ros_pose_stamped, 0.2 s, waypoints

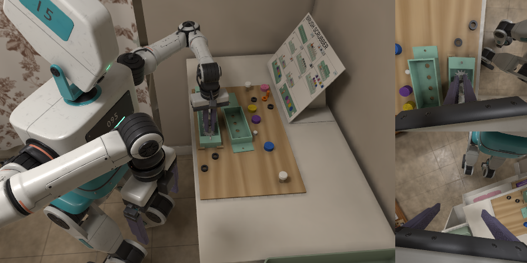R 400 -184 284, 0 0 -100, 0 100 0, 128. L 314 308 54, 0 0 -100, -78 -62 0, 13. Base. Camera 641 -458 926, -30 61 -73, 91 42 -2
right_pose: {position: {x: 0.4003, y: -0.1838, z: 0.2842}, orientation: {x: -0.001, y: -1.000, z: -0.001, w: 0.000}}
right_gripper: {position: 0.1280}
left_pose: {position: {x: 0.3141, y: 0.3080, z: 0.0537}, orientation: {x: 0.901, y: -0.433, z: 0.000, w: 0.002}}
left_gripper: {position: 0.0127}
base: {forward: 0.0000, left: 0.0000, turn_left: 0.000}

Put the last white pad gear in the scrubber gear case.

right_pose: {position: {x: 0.4002, y: -0.1837, z: 0.2842}, orientation: {x: -0.001, y: -1.000, z: -0.001, w: 0.000}}
left_pose: {position: {x: 0.3128, y: 0.3103, z: 0.0547}, orientation: {x: 0.884, y: -0.468, z: -0.006, w: -0.002}}
left_gripper: {position: 0.0002}
base: {forward: -0.0001, left: 0.0000, turn_left: 0.000}
